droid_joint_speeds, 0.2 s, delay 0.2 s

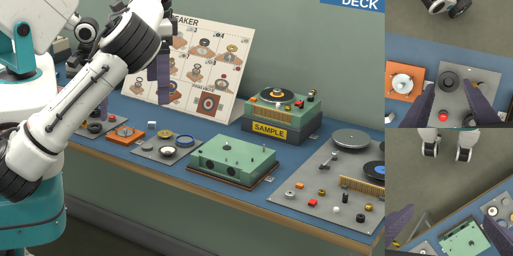R joints 134 2 -96 75 -46 97 -106, 369 49 1120, 0 0 -100, 0 100 0, 128. L joints 23 130 -42 132 112 -58 76, 247 447 880, 0 0 -100, -89 45 0, 54. Torso joints 287. Camera 135 -1271 1684, 21 87 -45, 97 -23 0

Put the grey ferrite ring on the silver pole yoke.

[0.00, -0.01, 0.00, -0.01, 0.00, 0.00, 0.00, 0.00, -0.08, -0.08, -0.04, -0.02, -0.12, 0.08, 0.06, 0.58, 0.000]
